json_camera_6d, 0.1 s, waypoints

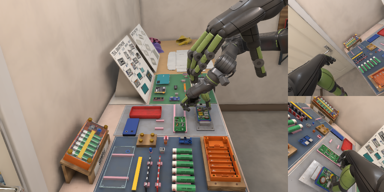R 214 66 978, 7 90 43, -99 1 14, 28, tips 16 17 107, 16 77 107, 6 43 74, -10 41 66, -22 39 59. L 151 -44 433, 8 90 42, 99 -2 -14, 96, tips 15 12 123, 21 -106 124, 4 -106 125, -13 -107 122, -28 -104 102. Base. Camera 1368, -7 -91 -42
{"right": {"position": [0.214, 0.066, 0.978], "rotation": [-0.118, 0.431, -0.894, -0.991, 0.013, 0.136], "gripper": 0.028, "thumb": [0.016, 0.017, 0.107], "index": [0.016, 0.077, 0.107], "middle": [0.006, 0.043, 0.074], "ring": [-0.010, 0.041, 0.066], "little": [-0.022, 0.039, 0.059]}, "left": {"position": [0.151, -0.044, 0.433], "rotation": [0.122, -0.427, 0.896, 0.990, -0.017, -0.143], "gripper": 0.096, "thumb": [0.015, 0.012, 0.123], "index": [0.021, -0.106, 0.124], "middle": [0.004, -0.106, 0.125], "ring": [-0.013, -0.107, 0.122], "little": [-0.028, -0.104, 0.102]}, "base": [0.000, 0.000, 0.000]}

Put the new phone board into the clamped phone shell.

{"right": {"position": [0.247, 0.066, 0.998], "rotation": [-0.106, 0.478, -0.872, -0.991, 0.020, 0.132], "gripper": 0.027, "thumb": [0.016, 0.017, 0.107], "index": [0.016, 0.077, 0.107], "middle": [0.006, 0.043, 0.074], "ring": [-0.010, 0.041, 0.065], "little": [-0.022, 0.039, 0.059]}, "left": {"position": [0.150, -0.043, 0.434], "rotation": [0.122, -0.426, 0.897, 0.990, -0.017, -0.143], "gripper": 0.096, "thumb": [0.015, 0.012, 0.123], "index": [0.021, -0.106, 0.124], "middle": [0.004, -0.106, 0.125], "ring": [-0.013, -0.107, 0.122], "little": [-0.028, -0.104, 0.102]}, "base": [-0.001, 0.000, 0.000]}
